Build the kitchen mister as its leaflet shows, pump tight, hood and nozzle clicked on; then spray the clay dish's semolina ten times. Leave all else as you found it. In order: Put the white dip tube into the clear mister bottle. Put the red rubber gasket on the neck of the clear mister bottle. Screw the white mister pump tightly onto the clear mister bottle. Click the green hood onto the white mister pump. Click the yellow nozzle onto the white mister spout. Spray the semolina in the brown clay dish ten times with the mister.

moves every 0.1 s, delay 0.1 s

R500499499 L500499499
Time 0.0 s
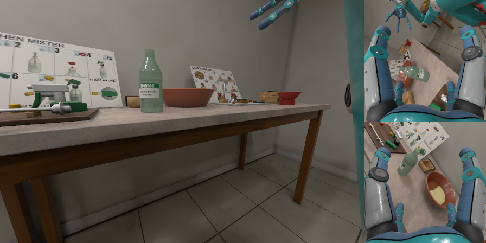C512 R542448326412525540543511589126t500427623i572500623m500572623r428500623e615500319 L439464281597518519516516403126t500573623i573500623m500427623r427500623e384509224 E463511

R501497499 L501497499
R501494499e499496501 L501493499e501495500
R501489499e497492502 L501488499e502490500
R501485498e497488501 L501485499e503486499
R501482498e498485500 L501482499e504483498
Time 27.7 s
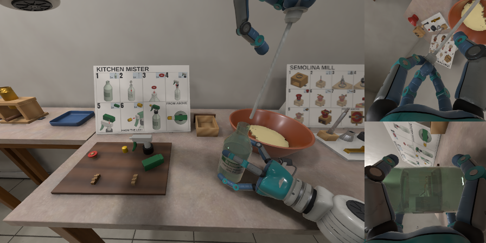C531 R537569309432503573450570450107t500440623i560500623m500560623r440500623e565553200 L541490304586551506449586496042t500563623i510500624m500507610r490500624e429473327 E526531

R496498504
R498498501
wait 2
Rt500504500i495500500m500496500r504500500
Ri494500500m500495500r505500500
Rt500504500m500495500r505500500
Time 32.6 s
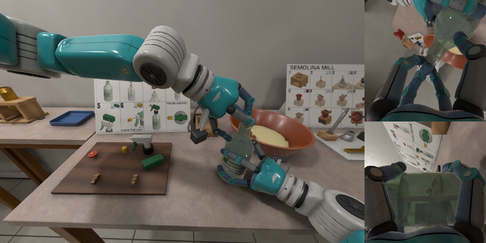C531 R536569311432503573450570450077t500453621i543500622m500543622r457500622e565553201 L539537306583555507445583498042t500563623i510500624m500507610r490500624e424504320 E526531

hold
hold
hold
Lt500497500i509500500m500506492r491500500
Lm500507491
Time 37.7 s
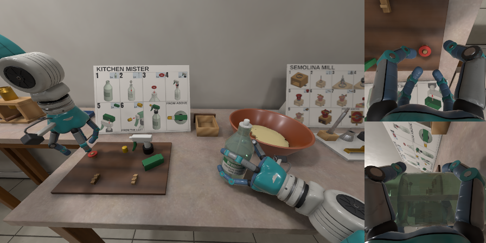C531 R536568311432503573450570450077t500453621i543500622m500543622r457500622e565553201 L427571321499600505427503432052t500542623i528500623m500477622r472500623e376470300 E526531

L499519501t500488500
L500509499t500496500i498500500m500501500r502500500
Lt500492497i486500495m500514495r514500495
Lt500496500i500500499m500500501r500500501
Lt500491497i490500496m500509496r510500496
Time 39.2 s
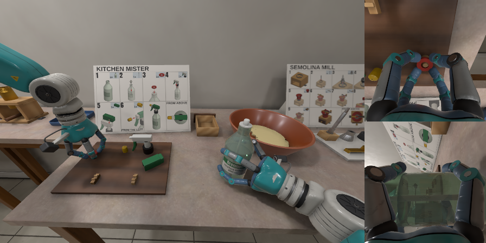C531 R536568311432503573450570450077t500453621i543500622m500543622r457500622e565553201 L427578322500600500427500432022t500517622i518500622m500482622r483500622e377474302 E526531

hold
Lt500491496r513500494
hold
hold
hold
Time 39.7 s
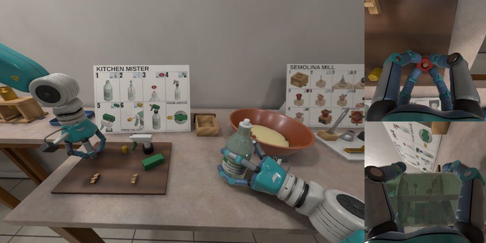C531 R536568311432503573450570450077t500453621i543500622m500543622r457500622e565553201 L427578322500600500427500432021t500517622i518500622m500483622r483500622e377474302 E526531

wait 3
L500497500
L500489499
L500477499
L501462499
L504450500501501500500
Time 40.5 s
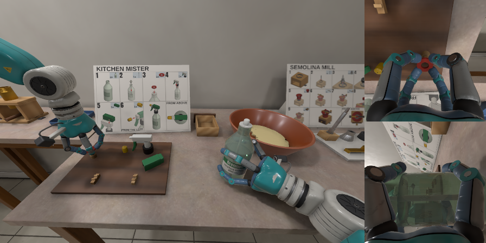C531 R536568311432503573450570450077t500453621i543500622m500543622r457500622e565553201 L427572322500600500427500432021t500517622i518500622m500483622r483500622e376471300 E526531

L512444504503502500500
L521443508505503500500
L530446511506504500500
L537451514507505499500
L544458517507505498500
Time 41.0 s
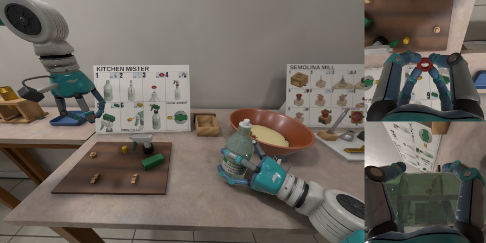C531 R536568311432503573450570450077t500453621i543500622m500543622r457500622e565553201 L440541327501599510423507437021t500517622i518500622m500483622r483500622e376460298 E526531

L548465519508505498500e524501527
L552471519508505497500
L555475519508505496500
L557481518507505495500
L558484517506506495500
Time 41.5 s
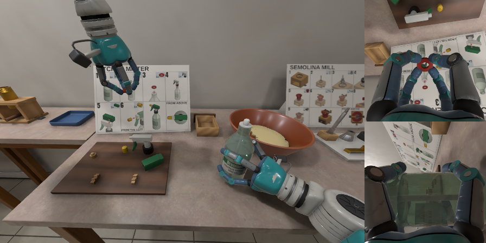C531 R536569311432503573450570450077t500453621i543500622m500543622r457500622e565553201 L469527338509597523418520446021t500517622i518500622m500483622r483500622e393462314 E526531

L559488515505506495500
L561491511504506495500
L562494506503506495500e549506519
Re499500500 L562495500501506497500i487501494r514501493
L561496491497507500500
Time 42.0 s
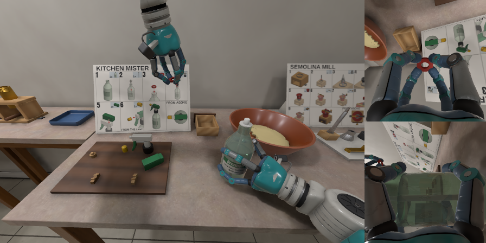C531 R536568311432503573450570450077t500453621i543500622m500543622r457500622e565553201 L502522343519594527415529457021t500517622i518500622m500483622r483500622e419465325 E526531

L559496481493508503500i487501493r513501493
L554497469489508507500i487501494r513501494
L547496460488508510500i487501494r513501494
L535497452489507510500i487501494r513501494
L525498447491505508500i487501494r514501493
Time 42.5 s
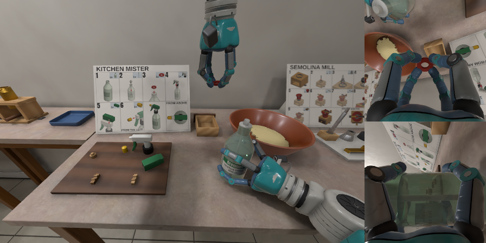C531 R535569311432503573450570450077t500453621i543500622m500543622r457500621e565553201 L528522325508599507407510466021t500517622i518500622m500483622r483500622e451467326 E526531

L522500449494503507500i487501494r514501493
L523504457496502505500i487501494r514501493
L519513474497501503500i487501494r513501493
L511518490i487502494r513502494
L505513498i487502494r513502494
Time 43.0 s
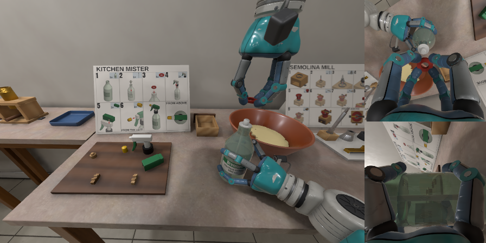C531 R536569311432503573450570450076t500453621i543500622m500543622r457500621e565553201 L538527306500600500405500469021t500517622i518500622m500483622r483500622e467470321 E526531

L502505500i487502494r513502494
Li487502494r513502494
Li487502494r514502493
L499498499i487502494r514502493
Li487502494r514502493
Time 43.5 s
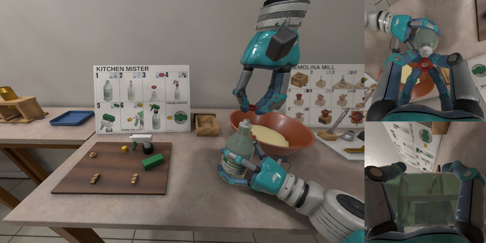C531 R536569311432503573450570450076t500453621i543500622m500543622r457500621e565553201 L539529307500600500405500469021t500517622i518500622m500483622r483500622e467471321 E526531

L499499499i487502494r513502494
L498506499i487502494r513502494
L497513499i487502494r514502493
L498515500i487502494r514502493
L499513499i487502494r514502493
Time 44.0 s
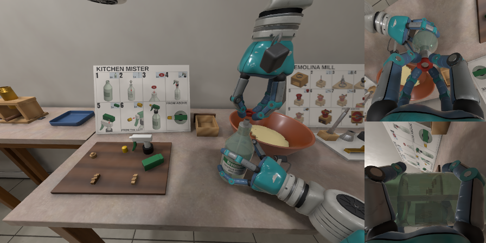C531 R536569311432503573450570450076t500453621i543500622m500543622r457500621e565553201 L538534306500600500405500469021t500517622i518500622m500483622r483500622e467473321 E526531

L499511499i487502494r514502493
L500508499i487502494r514502493
L500504500i487502494r514502493
Li487502494r514502493
Li487502494r514502493
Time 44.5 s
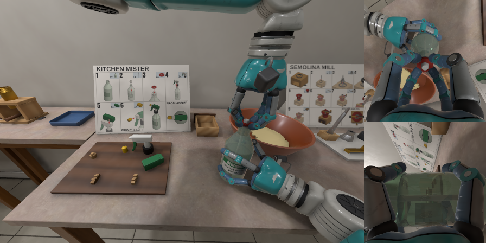C531 R536569311432503573450570450076t500453621i543500622m500543622r457500621e565553201 L538539306500600500405500469021t500517622i518500622m500483622r483500622e467476321 E526531

Li487502494r514502493
Lt500493497i490502496m500510496r510502495
Lt500498499i496501499m500503499r504501499
Lt500501500i501500500m500499500r499500500
Lt500502500i502500500m500498500r498500500
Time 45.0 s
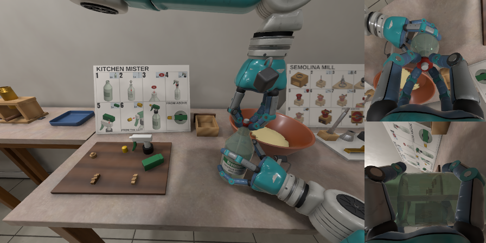C531 R536569311432503573450570450076t500453621i543500622m500543622r457500621e565553201 L538538306500600500405500469023t500518623i519500623m500481622r482500623e467476321 E526531

Lt500503500i503500500m500497500r497500500
Lt500504500i504500500m500496500r496500500
Lt500512500i512500500m500487500r487500500
Lt500512500m500489500
Lm500491500
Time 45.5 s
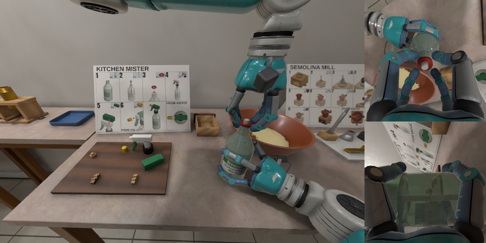C531 R536569311432503573450570450076t500453621i543500622m500543622r457500621e565553201 L538538306500600500405500469043t500528623i528500623m500472622r473500623e467476321 E526531

Lm500496500
L500497499m500498501r498500501
L500492499
L498485499
L492476501502497498500
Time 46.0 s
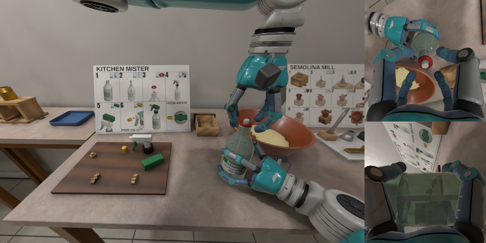C531 R536569311432503573450570450076t500453621i543500622m500543622r457500621e565553201 L538536306500600500405500469052t500532623i532500623m500467623r468500623e466474321 E526531

L484473504504492495500
L475482508507481488500
L469496511509469482500
L468503510507462479500
L471504508504459477500e451516506
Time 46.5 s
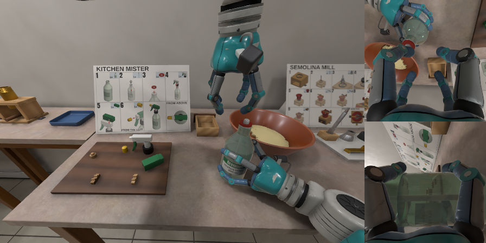C531 R536569311432503573450570450076t500453621i543500622m500543622r457500621e565553201 L526530311521596517429527435052t500533623i532500623m500467623r468500623e446471327 E526531

L472504507500458477500
L471505507496458477500
L470505507493457479500
L469505507490457481500
L469505507487457483500
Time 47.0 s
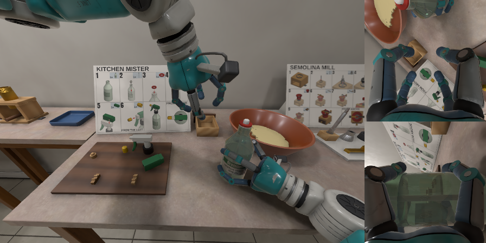C531 R536569311432503573450570450076t500453621i543500622m500543622r457500621e565553201 L510533316537586534510533406052t500533623i532500623m500467623r468500623e423483326 E526531

L469505506484456486500
L468506505483456487500
L468506505484456489500
L467507505484456491500
L467507504484456492500
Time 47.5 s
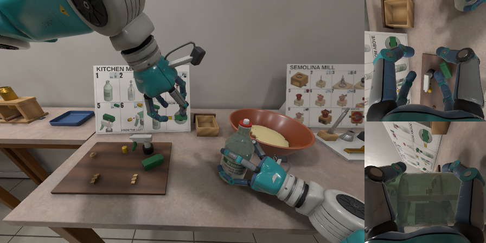C531 R536569311432503573450570450076t500453621i543500622m500543622r457500621e565553201 L493537320528589535581498441052t500533623i532500623m500467623r468500623e408491320 E526531

L467508503485455491500
L467510503487454491500
L467512503489454490500
L468513502491455489500
L472515501493458487500
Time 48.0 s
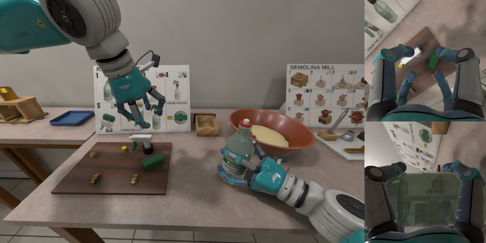C531 R536569311432503573450570450076t500453621i543500622m500543622r457500621e565553201 L475543321516594532594476524052t500533623i532500623m500467623r468500623e394496312 E526531

L478516501495462487500
L486515501497470489500
L494511500498480492500
L498505499499490496500
hold
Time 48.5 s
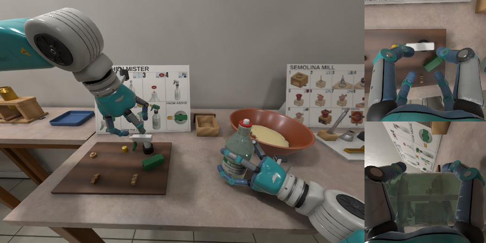C531 R536569311432503573450570450076t500453621i543500622m500543622r457500621e565553201 L468551322516593533567465565052t500533623i532500623m500467623r468500623e387502305 E526531

L500498500
hold
L500499501
L503503505495500503500
L506508511489500506500
L508516516481501509500
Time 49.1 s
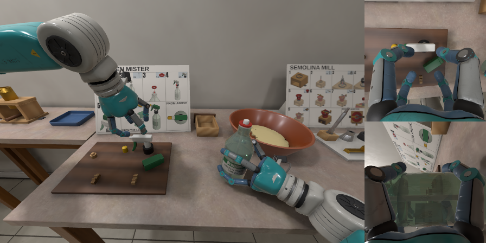C531 R536569311432503573450570450076t500453621i543500622m500543622r457500621e565553201 L470553324512596526569473567052t500533623i532500623m500467623r468500623e391503307 E526531

L508524517477501510500
L506529511482501508500
L503532505490501504500
L500533501496500502500
L500533500
